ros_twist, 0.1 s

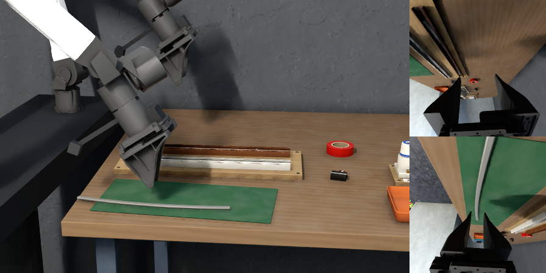R 383 -123 856, 55 -1 -84, 0 100 0, 27. L 355 265 962, 56 5 -83, -7 100 1, 75. Camera 699 -1273 1334, -17 93 -31, 98 18 -1

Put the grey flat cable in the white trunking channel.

right_twist: {linear: {x: 0.019, y: -0.006, z: -0.035}, angular: {x: -0.03, y: 0.07, z: -0.04}}
right_gripper: {position: 0.027}
left_twist: {linear: {x: 0.000, y: 0.000, z: 0.000}, angular: {x: 0.00, y: 0.00, z: 0.00}}
left_gripper: {position: 0.075}
